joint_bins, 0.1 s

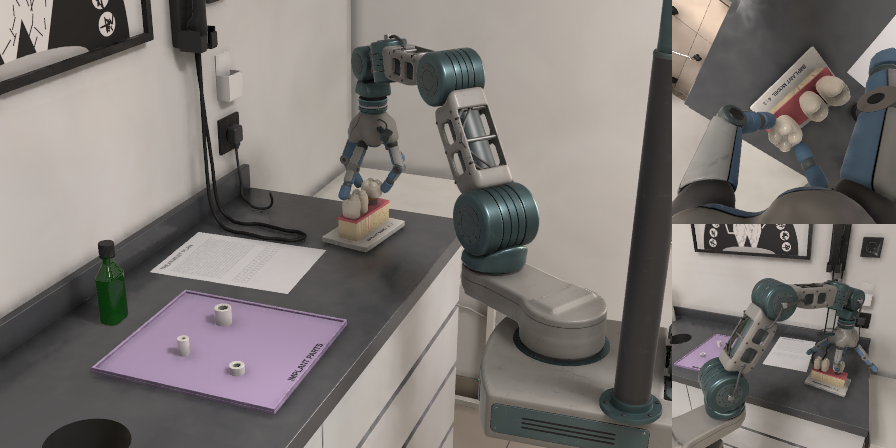R joints 35 9 28 75 1 76 -34, 510 -407 110, 0 0 -100, 98 -20 0, 42, tips 0 -28 157, 124 0 138, 0 33 157, -126 0 136. Torso joints 585. Camera -52 1443 837, 30 -87 -39, -95 -33 -1

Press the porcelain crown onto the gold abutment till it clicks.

128 127 128 122 128 134 128 141 128 122 128 128 128 128 128 134 128 129 128 128 128
